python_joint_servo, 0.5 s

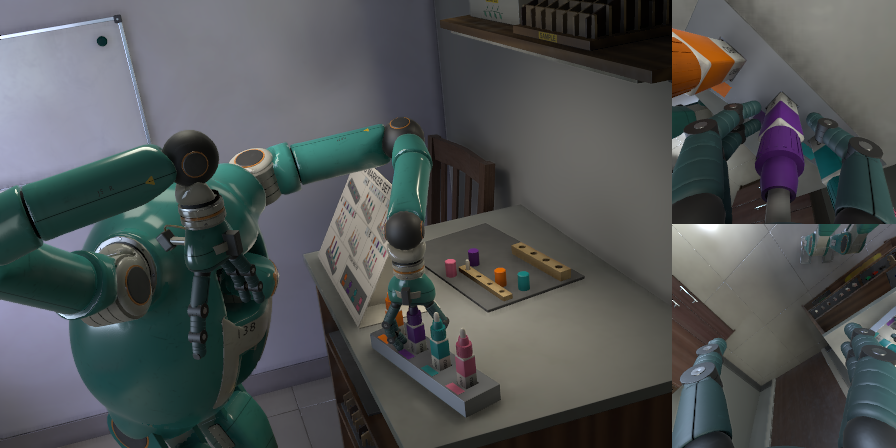R joints 29 125 19 119 135 -96 -47, 306 -315 345, 0 0 -100, 0 100 0, 126, tips 0 -75 146, 12 74 147, -12 74 147. L joints 104 56 -90 114 -90 72 81, 425 112 57, 0 -1 -100, 100 3 0, 50, tips 0 34 146, 12 -33 147, -12 -34 147. Torso joints 441. Base. Camera 861 -1082 832, -40 84 -37, 92 37 -14
right.servo_j([0.514, 2.182, 0.336, 2.082, 2.351, -1.678, -0.818])
right.gripper.move(0.126)
right.move_thumb(0.000, -0.075, 0.146)
right.move_index(0.012, 0.074, 0.147)
right.move_middle(-0.012, 0.074, 0.147)
left.servo_j([1.813, 0.980, -1.576, 1.989, -1.578, 1.261, 1.420])
left.gripper.move(0.050)
left.move_thumb(0.000, 0.034, 0.146)
left.move_index(0.012, -0.033, 0.147)
left.move_middle(-0.012, -0.034, 0.147)
torso.move(0.441)
base.move(0.000, 0.000, 0.000)

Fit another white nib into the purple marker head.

right.servo_j([0.528, 2.176, 0.337, 2.082, 2.352, -1.687, -0.812])
left.servo_j([1.861, 1.009, -1.541, 2.016, -1.515, 1.315, 1.417])
left.gripper.move(0.038)
left.move_thumb(0.000, 0.025, 0.144)
left.move_index(0.012, -0.026, 0.146)
left.move_middle(-0.012, -0.025, 0.146)
